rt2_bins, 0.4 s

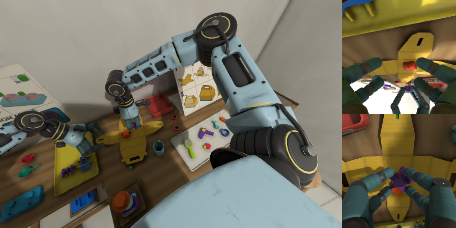R 467 -112 75, -1 -1 -100, -94 34 1, 15, tips 19 -15 129, 19 16 130, -19 18 130, -19 -20 131. L 490 41 53, -20 -54 -82, 94 -34 0, 48, tips 19 32 116, 19 -32 115, -19 -32 116, -19 32 116. Base. Head -38 50. Camera 115 -48 524, 50 -40 -77, -62 -79 0

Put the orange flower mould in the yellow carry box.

0 129 130 115 128 128 128 254 128 128 128 128 128 128 128 128 128 128 128 128 128 128 128 128 128 128 146 128 128 128 128 128 128 128 128 128 128 128 128 128 128 128 128 128
